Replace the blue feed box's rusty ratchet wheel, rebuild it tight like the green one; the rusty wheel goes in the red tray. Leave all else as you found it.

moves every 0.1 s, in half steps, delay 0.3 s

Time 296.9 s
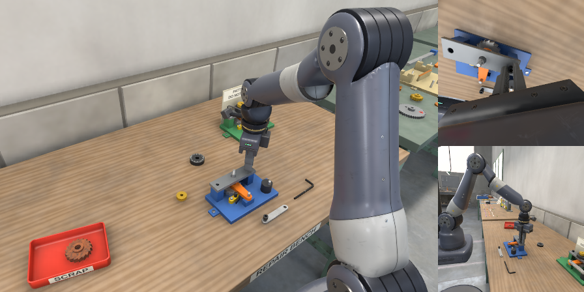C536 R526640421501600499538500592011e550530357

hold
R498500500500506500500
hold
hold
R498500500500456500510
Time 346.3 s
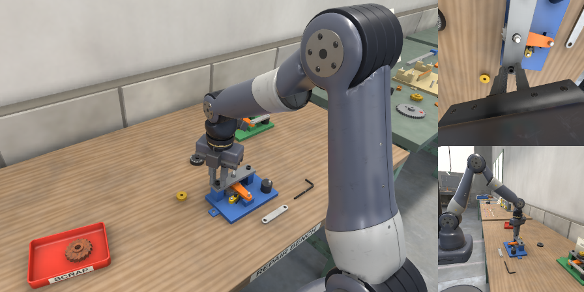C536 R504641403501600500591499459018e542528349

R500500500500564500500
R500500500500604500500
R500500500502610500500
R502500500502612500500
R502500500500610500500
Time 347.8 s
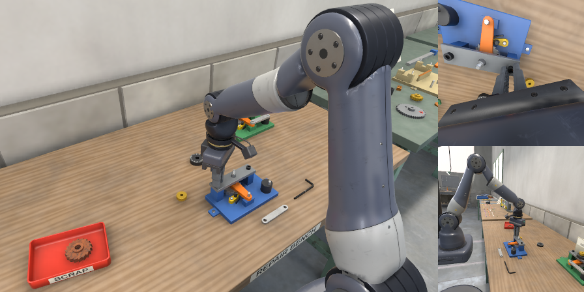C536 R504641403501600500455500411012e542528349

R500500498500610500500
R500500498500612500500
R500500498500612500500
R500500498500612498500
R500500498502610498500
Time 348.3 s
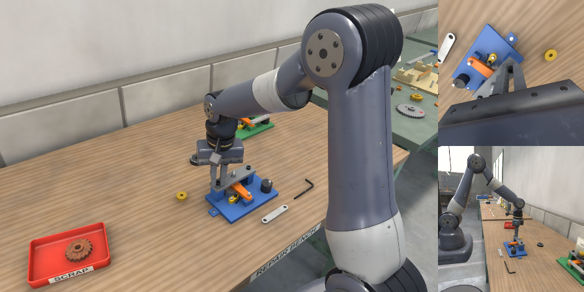C536 R504641403500600500400500494012e542528349

R500500498502610500500
R500500498500612500500
R500500498500612500500
R500500500502612500500
R500500500502612500500
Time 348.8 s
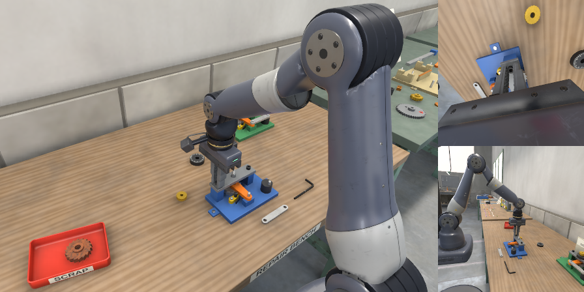C536 R505641403501600500436501577012e542528349

R500500500502612500500
R500500500502604500500
R500500500502564500500
hold
hold
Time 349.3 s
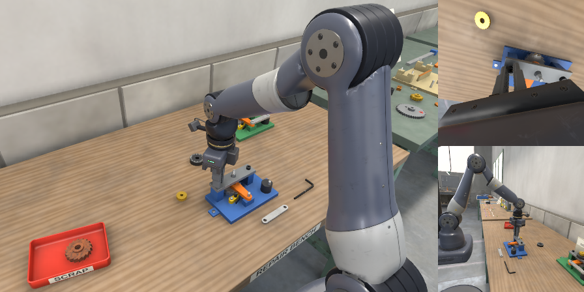C536 R505641403501600500545500589012e542528349

R500500500500500500500
R500500500500492500510
R500500500500454500507
R500500500500412500500
R502498498500392500500
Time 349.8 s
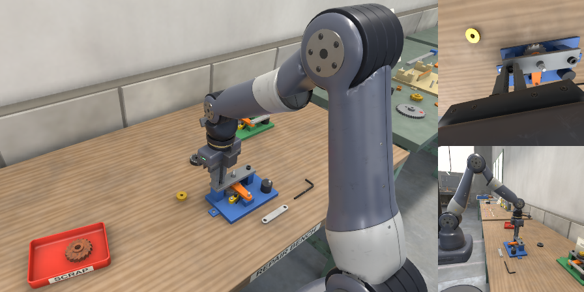C536 R505641403501600500568500573012e542528349

R502498498498390500500
R502498500498390500500
R502500500500388502500
R502500498500388502500
R502498498500390500500
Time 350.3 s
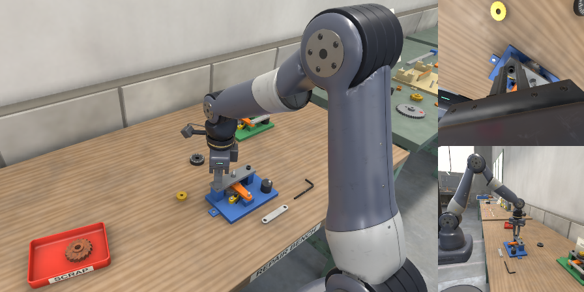C536 R504641403501600500490500599019e542528349

R500498500498390500500
R500500500498388500500
R502500500500388500500
R502498498500388500500
R502498498500390500500
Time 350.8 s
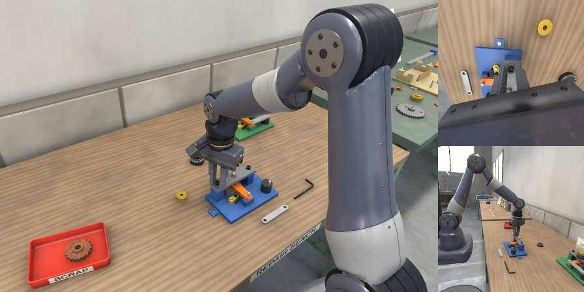C536 R504641403501600500413501550019e542528349

R500500500500388500500
R500500500498390500500
R502500500498390500500
R502498498500388500500
R502498498500388500500
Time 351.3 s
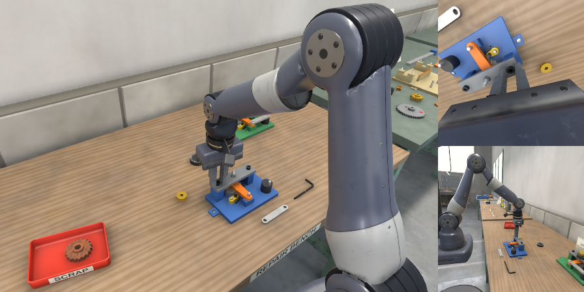C536 R504641403501600500419501442019e542528349

R500498500498390500500
R502500500498390500500
R502500500500388502500
R502500498500390502500
R500498498500388500500
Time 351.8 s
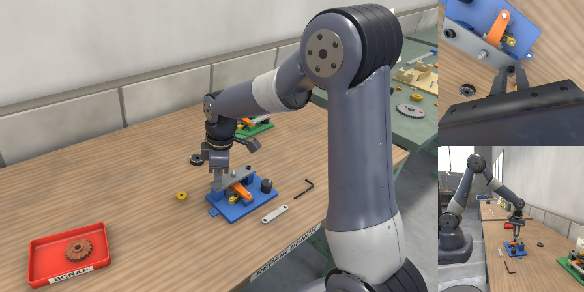C536 R504641403501600500510500400019e542528349

R500498500500390500500
R500498500500388500500
R502500498500388500500
R502500498500388500500
R502500500500404500481
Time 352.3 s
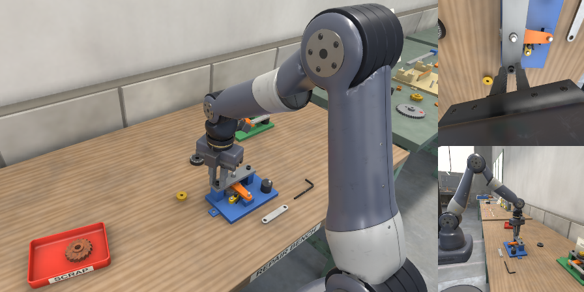C536 R504641403500600500591500458019e542528349

R502498500500480500500
R502498500500562500500
R500498498500600500500
R500498500500606500500
R500498500500608500500
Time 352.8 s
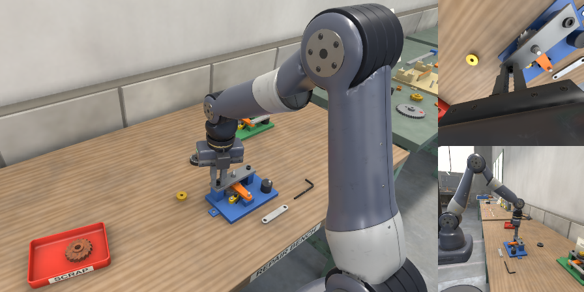C536 R504641403501600500599499515012e542528349

R500498500502608500500
R500498500502608500500
R500498500500606500500
R500498500500606500500
R500498500502606500500
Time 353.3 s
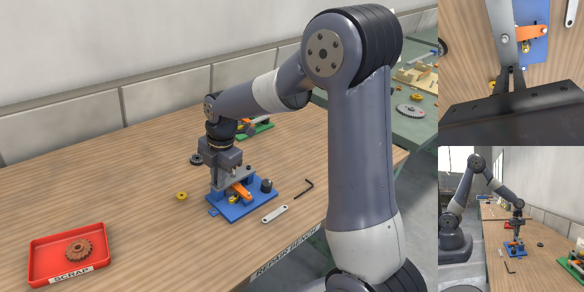C536 R504641403501600500566500425011e542528349

R500498500502608500500
R500498500502608500500
R500498500502608500500
R500498500502606500500
R500498498502608500500
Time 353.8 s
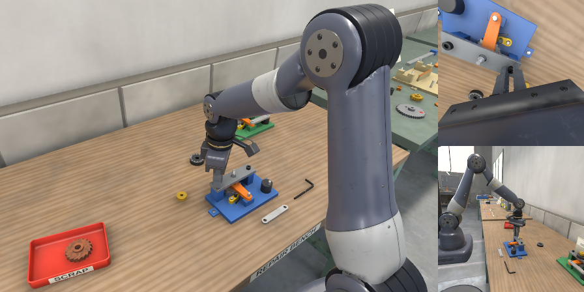C536 R504641403501600500471500404011e542528349

R500498498502608500500
R500498500500608500500
R500498500500606500500
R500498500502606500500
R500498500502608500500
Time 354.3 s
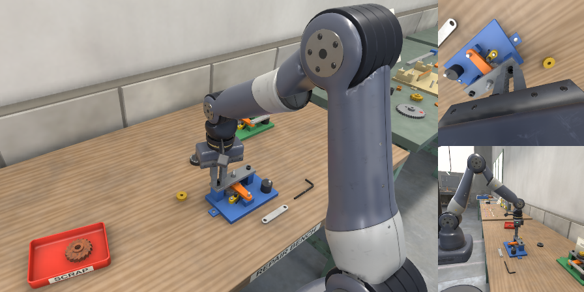C536 R504641403501600500407501464011e542528349

R500498500502608500500
R500498500502608500500
R500498500502608500500
R500498500500610500500
R502498500500610500500
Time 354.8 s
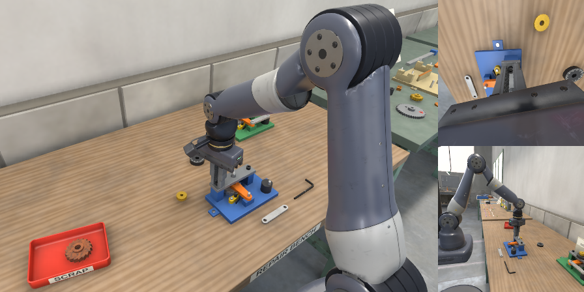C536 R504641403501600500420501560011e542529349

R502500500502604500500
R502500498502566500500
hold
hold
hold
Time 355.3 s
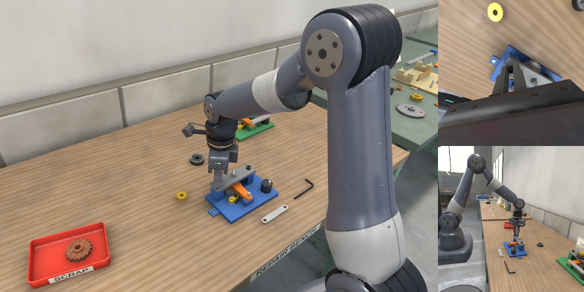C536 R504641403500600500512500599012e542528349

hold
R502500498500532500500
R502500498500564500500
R500500500500576500500
R500500500500572500500
R500500500500546500500
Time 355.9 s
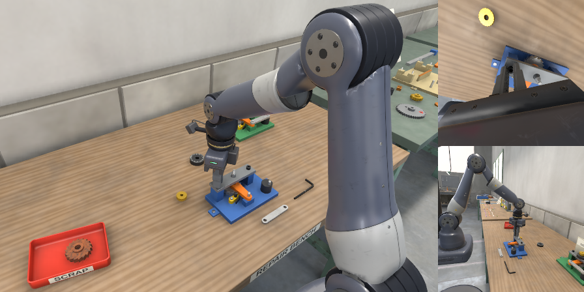C536 R504641403500600500525500597012e542528349

hold
hold
hold
R502474498500502500510
R502454498
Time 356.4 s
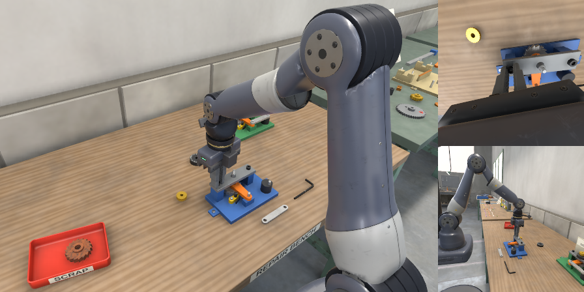C536 R504641403501600500567500574012e542529349

R502462498
hold
R500498500
hold
hold
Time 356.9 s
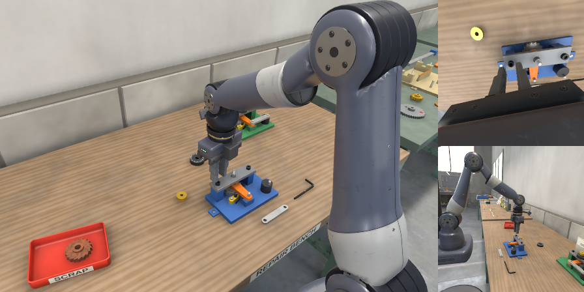C536 R505635403501600500567500574022e544527346

hold
R538482503500484500500
R576468509500466500500
R598474509500460502500
R600492509500462500500
R602500509500462500500
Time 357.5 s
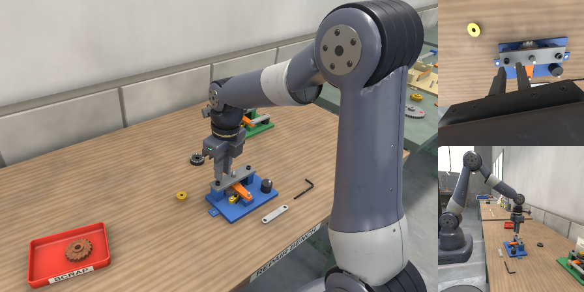C536 R510632404501600500561500579022e545526345

R604500510500460500500
R604498512500460500500
R604500510500460498500
R604506512500460498500
R598516511500460498500
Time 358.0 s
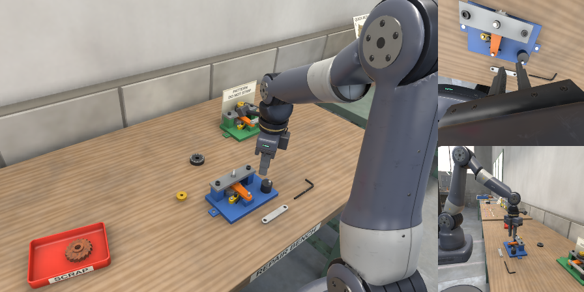C536 R537630407499600500528500596022e557523341

R576546507500460500500
R550574504500460500500
R526578503500460498500
R508564502500456498500
R500534500500434500500
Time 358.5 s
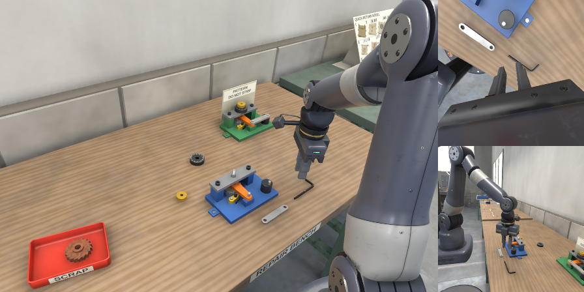C536 R562637410499600500491500600022e564523344

R500510500500410500500
R500500498500400500500
R498500498500396500500
R500500500500396500500
R500498500500398500500
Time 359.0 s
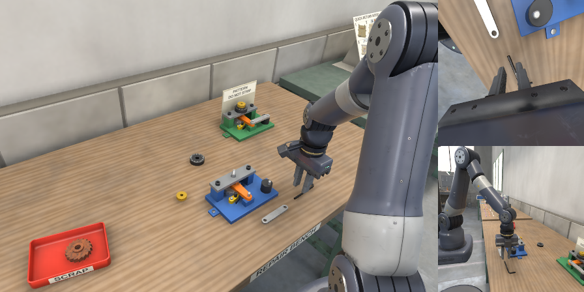C536 R564649411500600500434500575022e565527354

R500498500500396500500
R500500500500394500500
R500500500500396500500
R500500498500396500500
R500500498500396500500
